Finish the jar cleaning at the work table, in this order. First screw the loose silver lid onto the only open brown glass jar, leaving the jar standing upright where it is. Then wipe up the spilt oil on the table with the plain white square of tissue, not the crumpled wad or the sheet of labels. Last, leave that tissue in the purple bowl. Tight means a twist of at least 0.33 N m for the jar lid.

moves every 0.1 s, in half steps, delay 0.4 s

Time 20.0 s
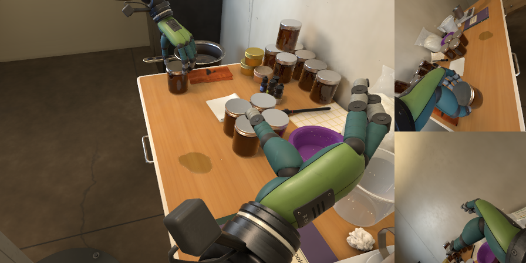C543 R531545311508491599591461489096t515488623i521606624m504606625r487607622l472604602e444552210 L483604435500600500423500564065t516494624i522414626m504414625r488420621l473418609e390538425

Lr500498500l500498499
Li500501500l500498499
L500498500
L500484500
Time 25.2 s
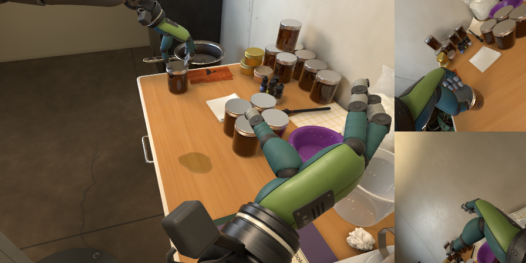C543 R531545310508491599591461489096t515488623i521606624m504606625r487607622l472604602e444552210 L485602434499600500401499483038t519481623i521430624m504427624r488423622l472422609e377543425

L486558498500518506500
L486558498501518509500
L484558499501518511500e509500499
L484558499501516511500t496498500e507500498
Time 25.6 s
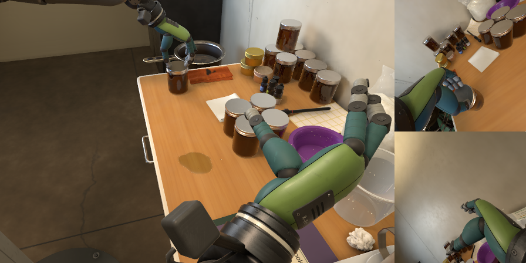C543 R531545310508491599591461489096t515488623i521606624m504606625r487607622l472604602e444552210 L485602434498600499401498487038t519482624i521430624m504427624r488423622l472422609e378542426

L484558499501514509500
hold
hold
L481558500500510508500
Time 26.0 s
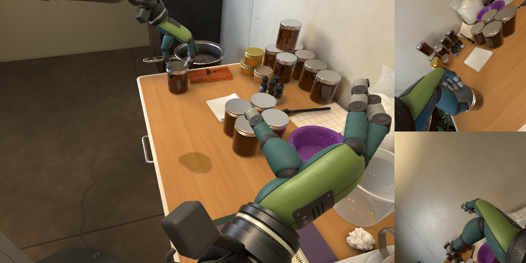C543 R531545310508491599591461489096t515488623i521606624m504606625r487607622l472604602e444552210 L485602434496600500400496500038t519483624i521431623m504428623r488423622l472422609e380540427

L481560500500516508500
L482560499502520507500
L480562498502526507500t496496500
L479562500502530507500t496495500i500494502
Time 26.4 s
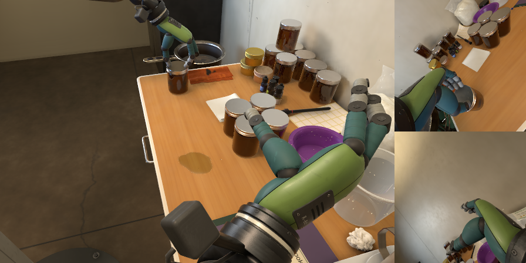C543 R531545310508491599591461489096t515488623i521606624m504606625r487607622l472604602e444552210 L486602434496600500400496504038t519484624i521432623m504429623r488423622l472422609e381539427

L481562500502532507500t496494500m500496502
L481562500502532507500i500494503
L481560500502534507500t496494500
L481560500503534505500
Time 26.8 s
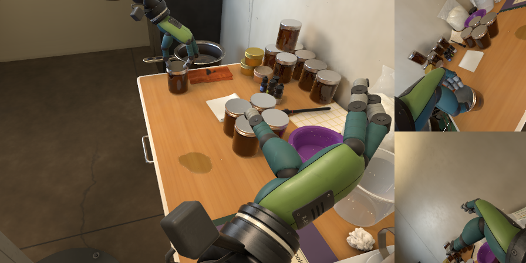C543 R531545310508491599591461489096t515488623i521606624m504606625r487607622l472604602e444552210 L485602433496600501402496520038t519484624i521432622m504429623r488423622l472422609e382538428

L481560500503532505500
L483562501503530505500t496495500
L483562501503528505500i500493503
L482562503503524505500t496496500i500492503
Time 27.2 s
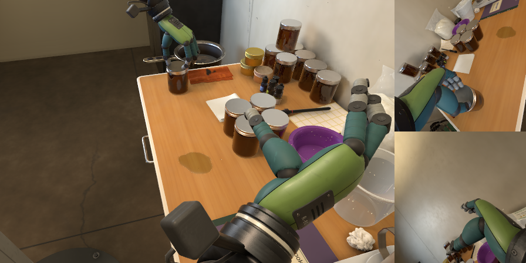C543 R531545310508491599591461489096t515488623i521606624m504606625r487607622l472604602e444552210 L485602433496600502409495542038t519485624i521433622m504430623r488423622l472422609e386537427

L482560503503520505500m500495502
hold
L483560501501506504500
hold
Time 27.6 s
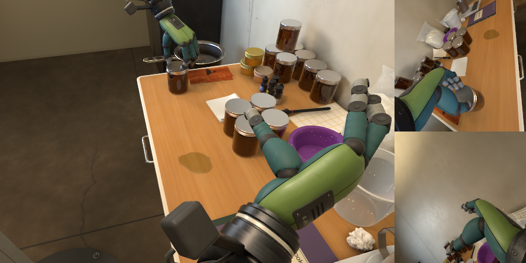C543 R531545310508491599591461489096t515488623i521606624m504606625r487607622l472604602e444552210 L485602433497600504419495559038t520485624i521433622m504430623r488423622l472422609e390536426

L483560501503504505500
hold
L483560501503510505500t494497500
L483560501503518505500
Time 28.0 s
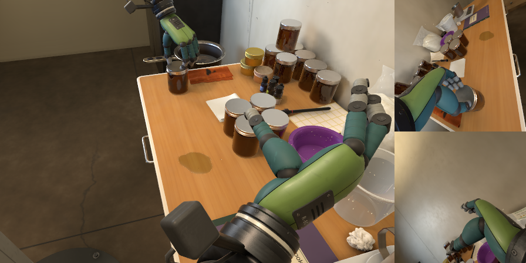C543 R531545310508491599591461489096t515488623i521606624m504606625r487607622l472604602e444552210 L485602433497600503423496564038t521484624i521433623m504429623r488423622l472422609e392536426

L481560500503524505500
L481560500502528507500
L481560500502532507500
L479560500503534505500
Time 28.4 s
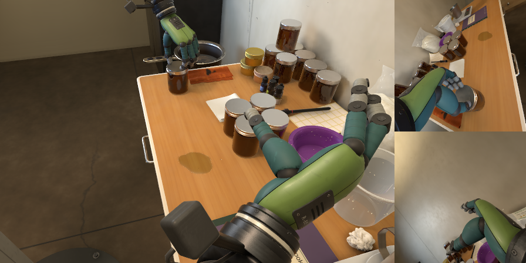C543 R531545310508491599591461489096t515488623i521606624m504606625r487607622l472604602e444552210 L485602433498600504426496567038t520484624i521433623m504429623r488423622l472422609e392536426

L479560500505532506500
L479560500505530506500
L479560500502526507500
L477560499502522507500
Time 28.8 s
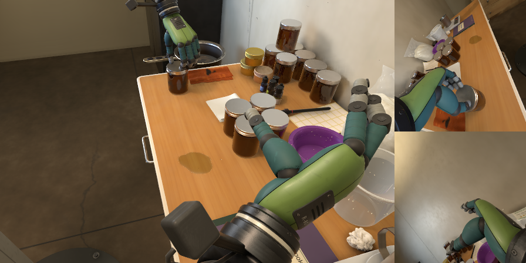C543 R531545310508491599591461489096t515488623i521606624m504606625r487607622l472604602e444552210 L485602433498600504440496580037t520483624i520433623m504429623r488423622l472422609e398534424

L477560499505516506500
hold
hold
L482546503501498504500
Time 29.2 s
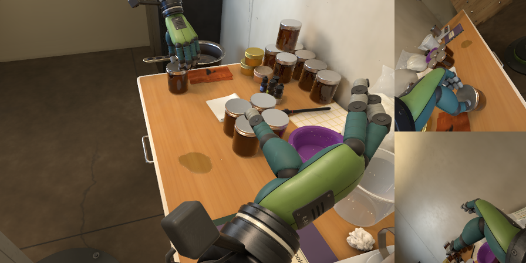C543 R531545310508491599591461489096t515488623i521606624m504606625r487607622l472604602e444552210 L485602433500600504456496590037t520483624i519432622m504429623r488423622l472422609e405531422

L488532505497492503500
L494518506496492501500
L499508504496496501500i501493502
L501498502498498499500t498502500m500498501
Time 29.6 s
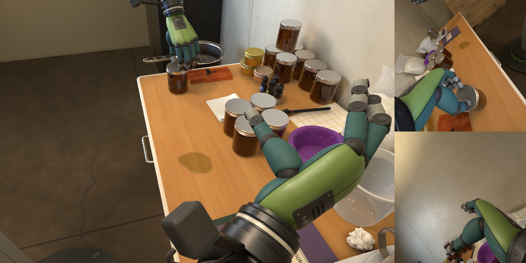C543 R531545310508491599591461489096t515488623i521606624m504606625r487607622l472604602e444552210 L485602433500600505459496591036t519482624i519432622m504429623r488423622l472422609e406531422

L502490501499492498500t499503501i500494501m500498501r500499500l500499500
L498490501499468498500i500496500m500498500e446512525
L493494502500444500500t500502500m500498500
L493498502500424500500t500501500
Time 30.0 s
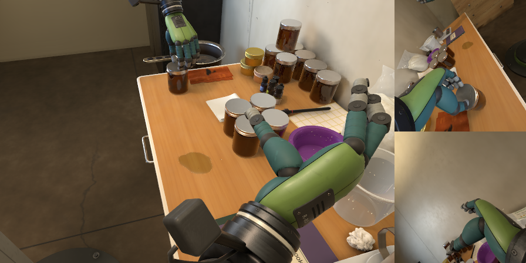C543 R531545311508491599591461489096t515488623i521606624m504606625r487607622l472604602e444552210 L485601434499600501454499589038t516480624i521428625m504425625r488423622l472422609e406531422

L499500502501414498500
L502502501499418498500
L502502499499430498500
L502504499501456498500
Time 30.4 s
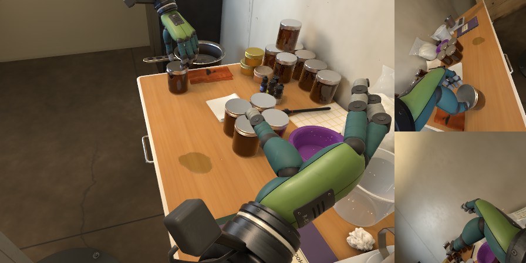C543 R531545311508491599591461489096t515488623i521606624m504606625r487607622l472604602e444552210 L484600434499600501429499570045t515483624i521423625m504423625r488422622l472421609e395534426

L500508500
L498516499499498502500
L496522499501500504500
L495532496502500507500
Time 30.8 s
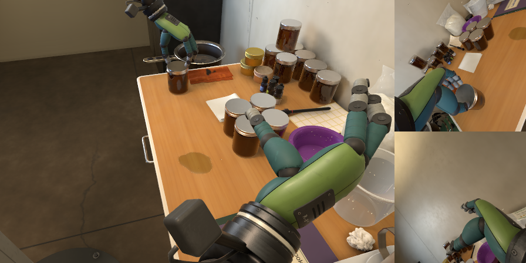C543 R531545310508491599591461489096t515488623i521606624m504606625r487607622l472604602e444552210 L484600434500600500402500522046t515484624i521423625m504423625r488422622l472421609e380537429

L491544495501500509500
L487554494500500508500
L485560495500502508500t501494500i500501500
L483560495500502508500t501489499i500503500m500499502
